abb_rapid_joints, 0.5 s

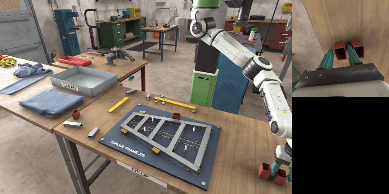R joints -71 66 93 54 108 74 14, 759 479 44, 1 0 -100, -1 -100 0, 46. Torso joints 539. Base. Camera 1394 214 658, -76 -42 -50, -48 88 -1
MoveAbsJ [-70.8,66.4,92.9,54.1,107.8,73.9,14.3], vmax, fine, tool0;
g_MoveTo 45.7;
Set_torso [538.8];
Set_base [0.0,0.0,0.0];

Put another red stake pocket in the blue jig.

MoveAbsJ [-71.0,66.4,93.0,54.3,107.9,74.0,14.2], vmax, fine, tool0;
g_MoveTo 0.5;
Set_base [0.0,0.1,0.0];
